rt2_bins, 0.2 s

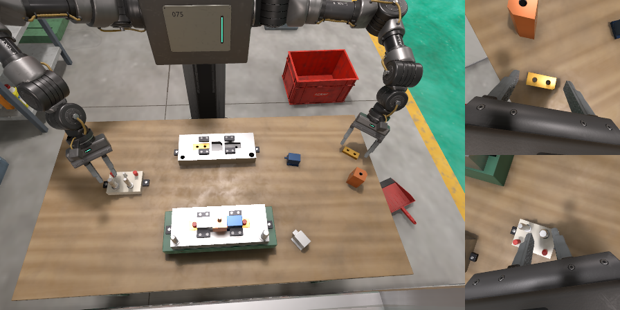R 564 -307 102, 44 24 -87, 49 -87 0, 34. L 469 559 40, 38 -31 -87, -63 -77 0, 84. Camera 926 38 836, -49 7 -87, 7 100 3

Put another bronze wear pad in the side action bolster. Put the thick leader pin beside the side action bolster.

0 131 130 113 128 128 128 176 129 126 119 128 128 128 61
